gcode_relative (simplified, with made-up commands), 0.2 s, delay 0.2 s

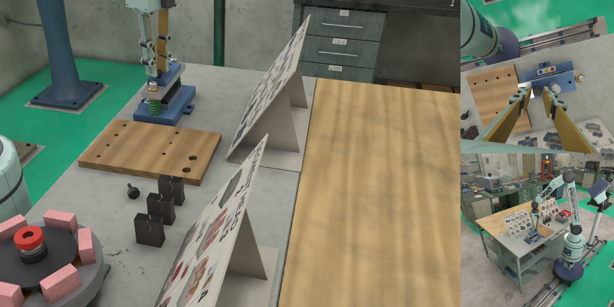R 374 -395 1010, 0 1 -100, 93 -36 0, 33. Base. Camera -727 -860 1515, 81 18 -56, 24 -97 2

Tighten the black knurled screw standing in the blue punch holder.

G91 G1 X0.3 Y-0.3 Z0.2 A0.2 B0.2 C18.0 S32.8
